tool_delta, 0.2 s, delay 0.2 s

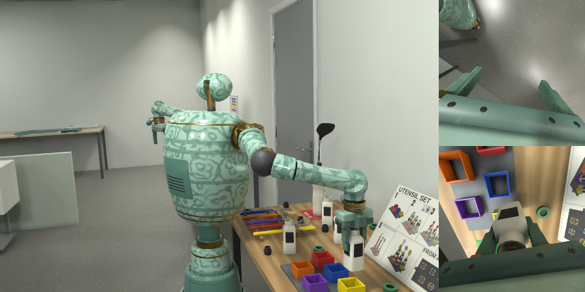R 410 546 1215, 0 100 0, 96 0 28, 50. L -368 355 2355, 0 100 0, -65 0 76, 110. Base. Camera 1502, -1 16 99, 100 5 0

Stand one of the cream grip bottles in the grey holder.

R459469511501500512490 L500500500
